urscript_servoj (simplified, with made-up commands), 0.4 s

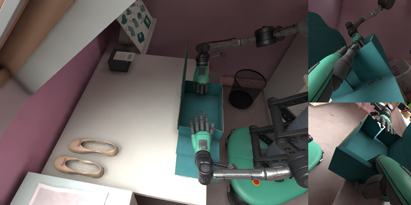R joints 42 31 -38 79 82 -82 -66, 478 -129 726, -14 4 -99, -1 100 4, 6, tips 15 44 122, 22 65 124, 4 66 123, -12 66 120, -27 66 109. L joints 24 15 3 68 89 -92 -91, 473 145 719, -1 -62 -78, -14 78 -61, 28, tips 52 -106 74, 27 -143 97, 4 -153 102, -18 -145 98, -41 -123 83. Torso joints 218. Base. Camera 595 624 1539, 13 -61 -78, -98 -18 -2
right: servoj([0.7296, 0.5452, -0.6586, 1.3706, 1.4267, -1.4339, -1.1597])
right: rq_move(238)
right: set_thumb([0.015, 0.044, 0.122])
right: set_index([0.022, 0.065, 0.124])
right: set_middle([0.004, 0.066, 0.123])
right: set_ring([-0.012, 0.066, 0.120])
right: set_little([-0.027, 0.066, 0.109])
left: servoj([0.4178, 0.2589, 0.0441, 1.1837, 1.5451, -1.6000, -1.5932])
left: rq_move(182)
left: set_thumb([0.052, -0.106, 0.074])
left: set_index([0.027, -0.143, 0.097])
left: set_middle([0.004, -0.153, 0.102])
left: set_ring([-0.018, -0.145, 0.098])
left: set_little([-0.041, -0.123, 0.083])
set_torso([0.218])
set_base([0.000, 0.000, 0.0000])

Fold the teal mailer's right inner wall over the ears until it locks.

right: servoj([0.7401, 0.5295, -0.6676, 1.3205, 1.4313, -1.4518, -1.1684])
right: rq_move(247)
right: set_thumb([0.016, 0.046, 0.122])
right: set_index([0.021, 0.063, 0.124])
right: set_middle([0.004, 0.066, 0.124])
right: set_ring([-0.012, 0.068, 0.121])
left: servoj([0.4205, 0.2582, 0.0422, 1.1804, 1.5413, -1.5978, -1.5904])
left: rq_move(180)
left: set_thumb([0.052, -0.105, 0.075])
left: set_middle([0.004, -0.152, 0.103])
left: set_ring([-0.018, -0.145, 0.097])
left: set_little([-0.040, -0.122, 0.085])
set_base([0.000, 0.000, -0.0003])
